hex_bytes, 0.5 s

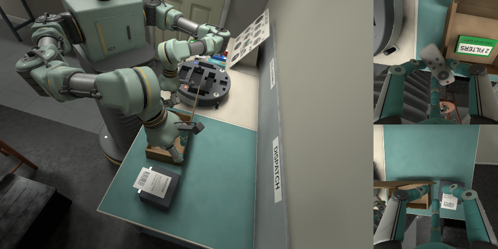R 24 449 245, 38 92 2, -63 28 -73, 30, tips 0 -23 147, 19 11 147, -20 11 147. L -15 588 565, 0 100 0, 43 0 -90, 43, tips 0 32 146, 23 -16 145, -23 -16 145. Base. Camera 710, 9 80 59, 99 -11 0

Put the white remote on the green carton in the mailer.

800800800800800800CA78008008008008008008008008006EDA1D7C88097F9361CCB80080080080D8108027F3810801800800800
